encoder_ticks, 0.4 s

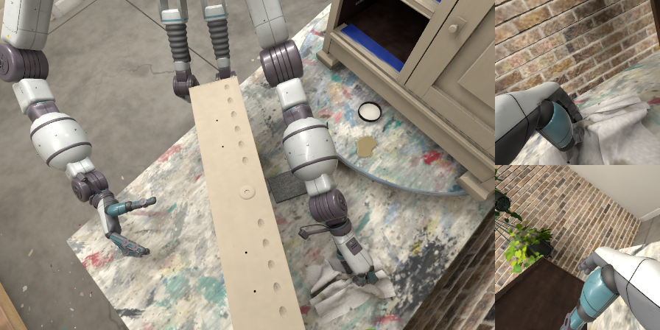R joints 65 37 -66 72 16 26 126, 822 -71 190, 8 100 1, 100 -8 -1, 119, tips 21 -14 152, 30 130 154, 6 130 155. L joints 62 16 3 44 -25 -29 50, 956 532 26, 35 13 -93, -72 -60 -35, 12, tips 22 -44 150, 30 -75 152, 6 -79 153. Torso joints 446. Camera 982 303 1003, -38 -9 -92, 1 100 -10
2789,2474,1302,2872,2235,2339,3484,119,21,-14,152,30,130,154,6,130,155,2754,2225,2086,2544,1764,1718,2621,12,22,-44,150,30,-75,152,6,-79,153,446

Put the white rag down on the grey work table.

2789,2474,1302,2872,2235,2339,3484,119,21,-14,152,30,130,154,6,130,155,2758,2223,2088,2526,1750,1731,2632,4,23,-49,149,30,-70,151,6,-74,153,446
